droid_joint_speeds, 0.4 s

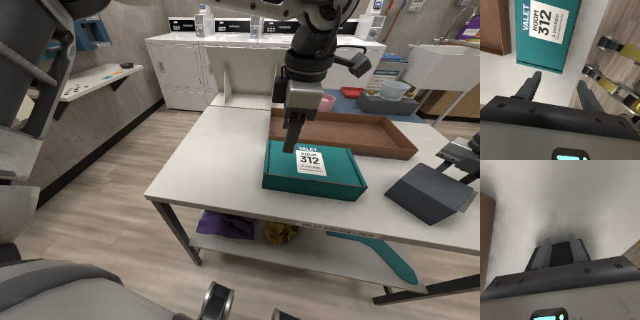R joints 100 41 -124 46 -65 77 40, 566 -422 36, 0 0 -100, -64 -76 0, 34. L joints 126 14 -110 92 -59 80 -12, 424 20 196, 7 1 -100, -99 -14 -7, 70. Torso joints 318. Base. Camera 118 26 396, 69 23 -69, 32 -95 0

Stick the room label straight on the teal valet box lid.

[0.11, 0.24, 0.06, 0.53, -0.21, -0.06, 0.53, 0.69, 0.01, 0.01, 0.00, 0.02, 0.00, 0.00, 0.01, 0.36, -0.001, 0.000, 0.000, 0.000]
